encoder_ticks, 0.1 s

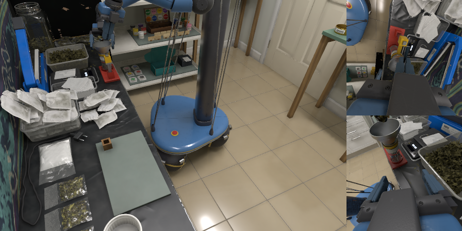R joints -9 11 58 61 -73 -105, 457 33 72, -3 85 -53, 100 3 1, 94. L joints -4 -19 129 -4 -89 119, 385 210 198, 36 5 -93, 84 43 34, 6. Torso joints 776. Base. Camera 164 1178 595, -5 -75 -66, -100 6 1
1946,2172,2706,2747,1217,851,94,2000,1827,3516,1998,1036,3407,6,776,0,0,2048

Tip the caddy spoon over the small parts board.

1946,2172,2706,2747,1217,851,94,1919,1824,3516,1893,1042,3414,0,776,0,0,2048
